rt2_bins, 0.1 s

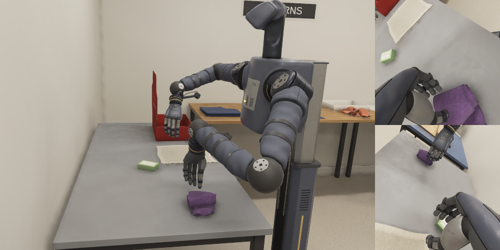R 367 -280 153, 0 0 -100, 26 97 0, 40, tips 15 19 124, 21 74 125, 4 75 126, -13 75 121, -28 76 110. L 337 114 74, 3 27 -96, 7 96 27, 38, tips 15 -20 124, 21 -73 126, 4 -74 125, -13 -74 122, -28 -76 110. Base. Camera 581 1211 586, -17 -95 -25, -99 17 3

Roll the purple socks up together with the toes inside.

0 128 128 128 128 128 128 148 128 128 128 128 128 128 128 128 128 128 128 128 128 128 128 126 126 125 138 127 122 153 128 128 128 128 128 128 128 128 128 128 128 128 128 128 128 128 128 128
